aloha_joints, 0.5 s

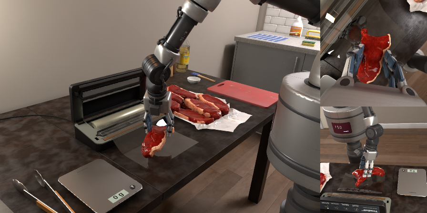R joints -37 65 86 147 -37 126, 493 241 852, 16 -29 -94, -88 -47 0, 64. Torso joints 162. Camera -114 953 1342, 60 -70 -40, -75 -66 5
[-0.641, 1.135, 1.498, 2.568, -0.644, 2.208, 0.53, 0.162]

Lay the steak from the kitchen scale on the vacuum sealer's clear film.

[-0.556, 1.234, 1.460, 2.591, -0.632, 2.372, 0.52, 0.162]
